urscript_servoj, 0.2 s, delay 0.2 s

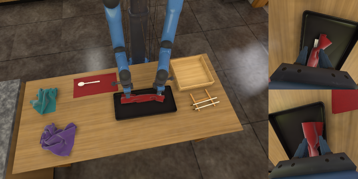R joints 0 15 102 0 -109 -88, 539 -214 72, 14 -1 -99, -99 2 -14, 39. L joints -23 29 82 0 -111 -69, 557 15 76, 0 0 -100, 100 -3 0, 40. Torso joints 678. Base. Camera 1021 -232 1121, -44 6 -90, 18 98 -2
servoj([-0.0065, 0.2583, 1.7889, -0.0068, -1.9067, -1.5433]) # right
rq_move(148) # right
servoj([-0.3982, 0.5023, 1.4308, 0.0008, -1.9331, -1.2023]) # left
rq_move(147) # left
set_torso([0.678])
set_base([0.000, 0.000, 0.0000])

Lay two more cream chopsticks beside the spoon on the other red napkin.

servoj([0.0053, 0.2382, 1.8217, -0.0001, -1.8956, -1.5524]) # right
rq_move(156) # right
servoj([-0.3446, 0.4942, 1.4545, 0.0007, -1.9491, -1.2473]) # left
rq_move(96) # left
